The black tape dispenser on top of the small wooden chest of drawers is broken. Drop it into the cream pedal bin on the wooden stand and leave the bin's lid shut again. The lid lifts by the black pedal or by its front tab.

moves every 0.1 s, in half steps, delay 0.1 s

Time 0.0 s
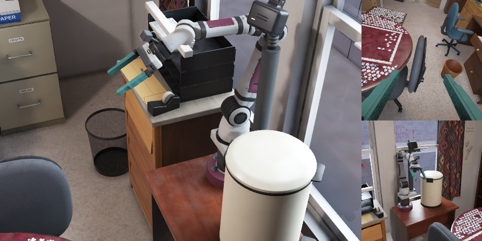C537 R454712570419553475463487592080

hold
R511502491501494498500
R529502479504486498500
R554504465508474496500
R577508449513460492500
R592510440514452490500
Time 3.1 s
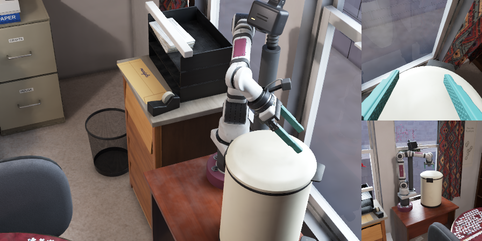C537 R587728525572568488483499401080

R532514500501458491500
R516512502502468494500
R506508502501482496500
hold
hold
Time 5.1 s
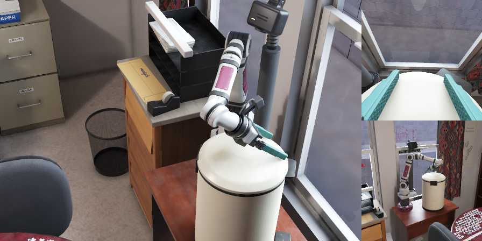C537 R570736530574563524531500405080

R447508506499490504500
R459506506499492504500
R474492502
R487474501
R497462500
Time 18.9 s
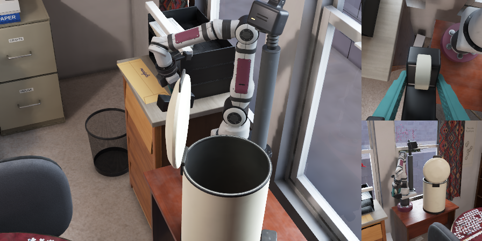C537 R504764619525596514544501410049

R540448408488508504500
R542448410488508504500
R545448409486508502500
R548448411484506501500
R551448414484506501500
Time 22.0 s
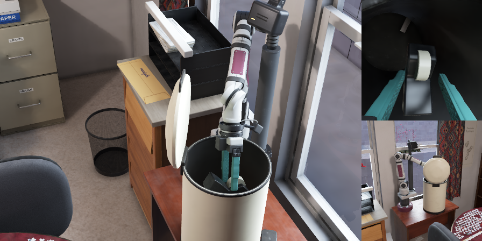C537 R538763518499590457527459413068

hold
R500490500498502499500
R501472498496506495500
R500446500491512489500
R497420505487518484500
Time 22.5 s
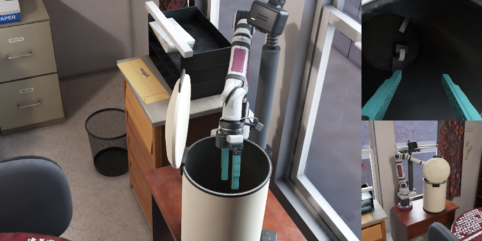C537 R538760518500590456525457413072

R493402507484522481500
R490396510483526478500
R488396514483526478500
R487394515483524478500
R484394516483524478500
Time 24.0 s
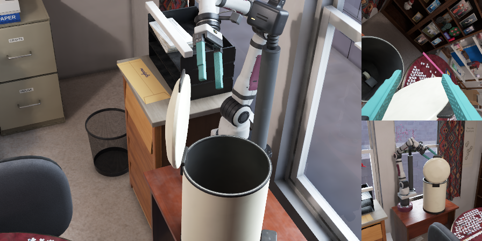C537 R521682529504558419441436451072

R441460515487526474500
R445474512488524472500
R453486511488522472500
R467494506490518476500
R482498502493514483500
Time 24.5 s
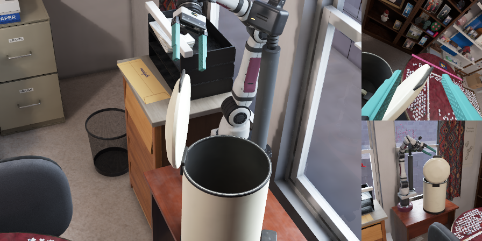C537 R507672533499549413418450473072

R493500500496508488500
R500502500499504494500
hold
R500500500
hold
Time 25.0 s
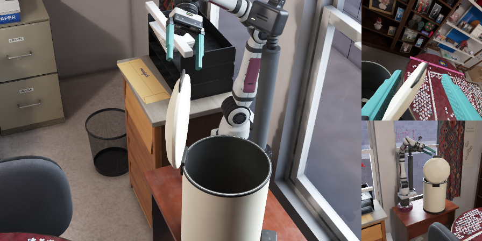C537 R505672533497546411412457481072

R499508492500500500486
R497520476
R504528466499496502500
R517528463499494502500
R541522466496492502500
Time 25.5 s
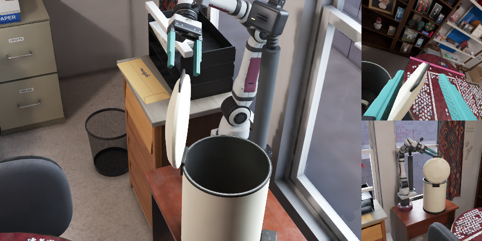C537 R505676529498545411412457480058

R577514474493488503500
R601514481492484504500
R609526484494482505500
R608540486494480505500
R602552487494478505500
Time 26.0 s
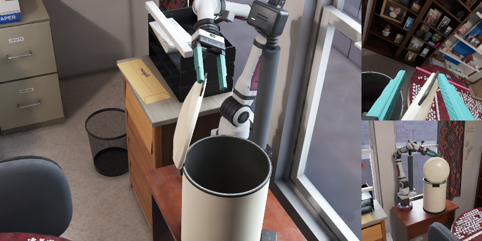C537 R525682522507540409417452473058

R597564488497476508500
R593572490499478509500
R586578490500478510500
R580584490502478511500
R571594494505478513500
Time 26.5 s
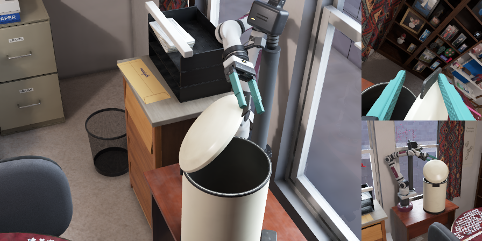C537 R550699518521538410427445460058

R561604497508480516500
R550606499510482517500
R538606498512482518500
R527596500511484515500
R514572500512490511500
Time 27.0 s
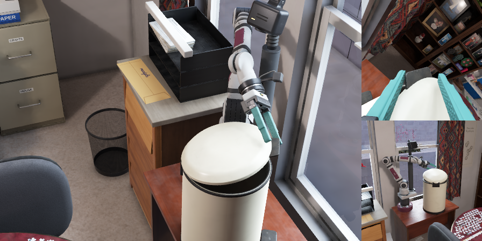C537 R566725517531546417445438445058

R507548500509494509500
R503530500505496506500
R501516498
R500510500502498501500
R500508500
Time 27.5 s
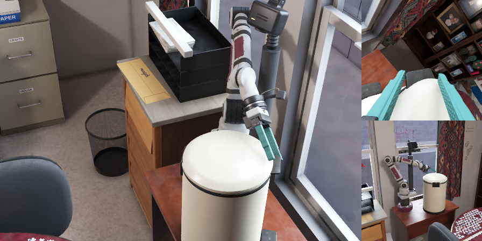C537 R568738517532554422452438438059

R500508500502500501500
R500508500502500501500
R500508500
R500506500
hold
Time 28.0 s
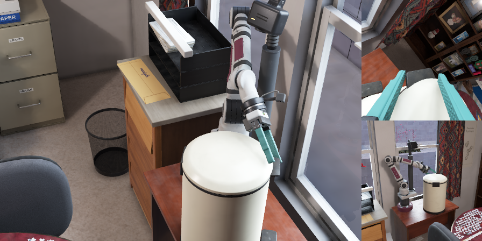C537 R568740517532555423453438437058

hold
hold
R499498509500500500522
R497494518
R498484528
R496476534
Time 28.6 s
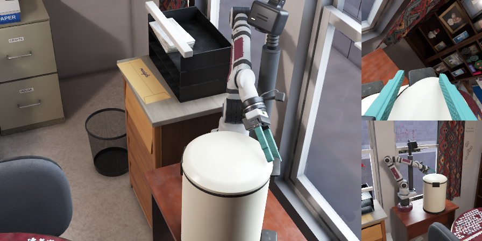C537 R568740519532555423453438437070

R495476531
R495482524
R498490513
hold
hold
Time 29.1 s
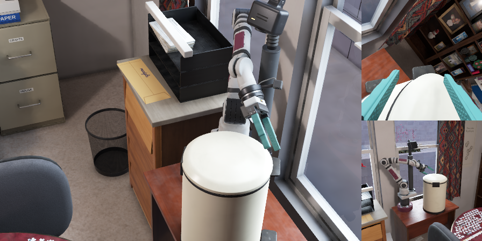C537 R567735526532555422453438437080

hold
R492490501506498502500
R482478502512496504500
R466466500520492507500
R450460499526490508500
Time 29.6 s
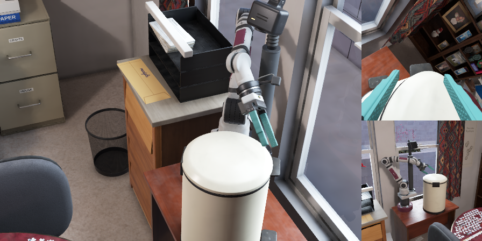C537 R564732526533560427456441432080

R432462496530490509500
R420470495532488510500
R410482493534486511500
R404492491532486513500
R400500488531486512500
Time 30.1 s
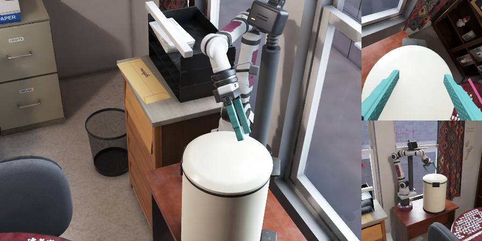C537 R544724525533581452470461413080

R399508487531486512500
R400518488531484512500
R406524488531484512500
R421526491531484512500
R439528493529484511500
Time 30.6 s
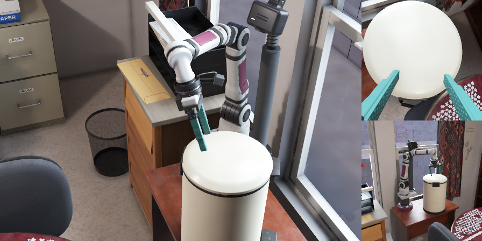C537 R518727522530594482486485402080

R463522496521488508500
R484514498515492506500
R494508501
R499504502502498501500
hold
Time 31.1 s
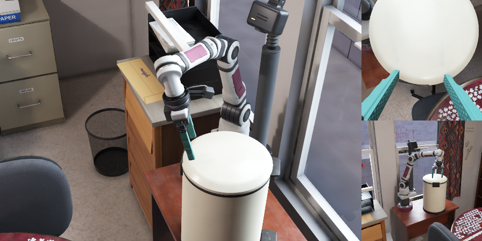C537 R511731522526597498494500400080

hold
R501512498
R501524498
R503528500
R504526501
R513516502500502500500
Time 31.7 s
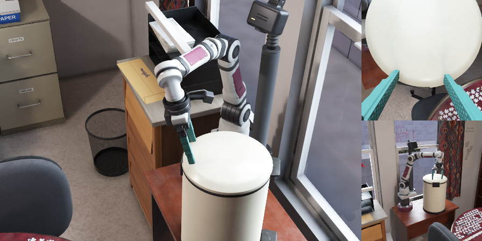C537 R512735522526596499495500400080

R527506507500506500500
R546506511500510500500
R558506512500512500500
R565506512500512497500
R568506511500512497500
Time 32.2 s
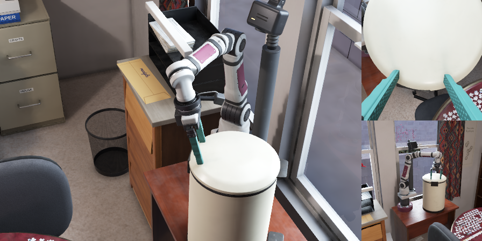C537 R519737524524597497489500401080

R568506514500512497500
R568506514501512496500
R567506513501512496500
R564506513502512497500
R555506512502508497500
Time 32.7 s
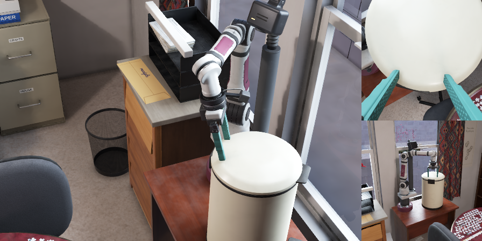C537 R536736527524597493477499403080

R543508508502504497500
R527508504502502497500
hold
hold
hold
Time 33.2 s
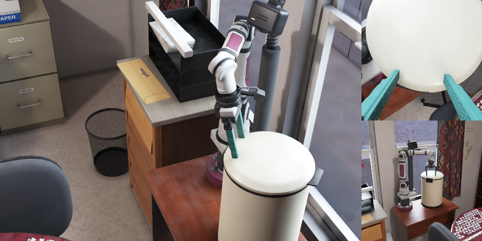C537 R544736529523597491471499404080

R500494503
R494478508
R475460514
R458450522
R442452530
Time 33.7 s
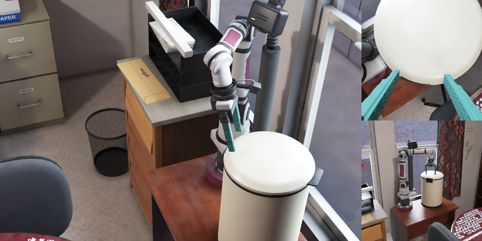C537 R540730531525597492472499404080

R431460535
R430470536
R434480534
R446488528
R461494521
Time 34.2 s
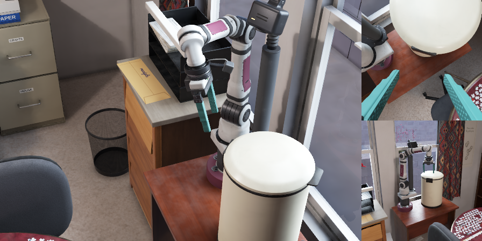C537 R523722540525596492472499404080

R478498511
hold
hold
hold
hold
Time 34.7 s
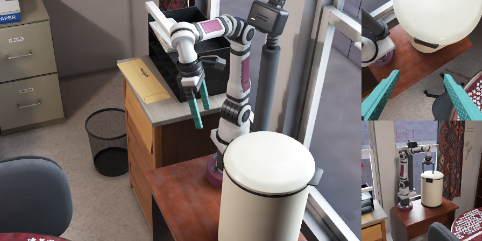C537 R519721542525597493472500404080

hold
hold
hold
hold
hold
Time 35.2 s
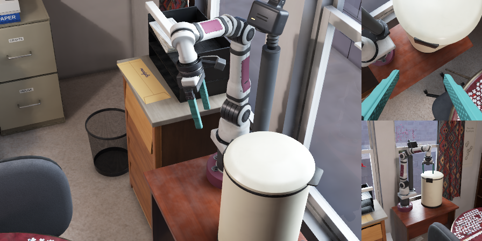C537 R519721542525597493472500404080

hold
hold
hold
hold
hold
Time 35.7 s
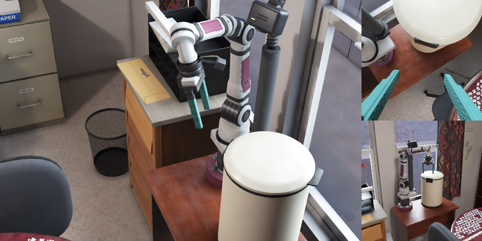C537 R519721542525597493472500404080

done
